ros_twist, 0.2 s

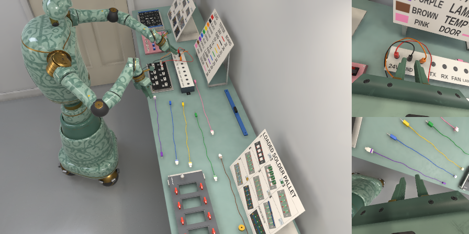R 494 -313 170, 28 -18 -94, 54 -78 31, 26. L 733 157 97, 69 1 -73, 0 -100 -1, 22. Base. Camera 443 -1700 1448, 10 68 -73, 98 -19 -5

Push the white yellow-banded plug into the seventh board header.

right_twist: {linear: {x: 0.000, y: 0.000, z: 0.000}, angular: {x: 0.00, y: 0.00, z: 0.00}}
right_gripper: {position: 0.026}
left_twist: {linear: {x: -0.080, y: 0.021, z: 0.187}, angular: {x: 0.05, y: 0.07, z: -0.08}}
left_gripper: {position: 0.022}
cmd_vel: {linear: {x: 0.000, y: 0.000}, angular: {z: 0.00}}
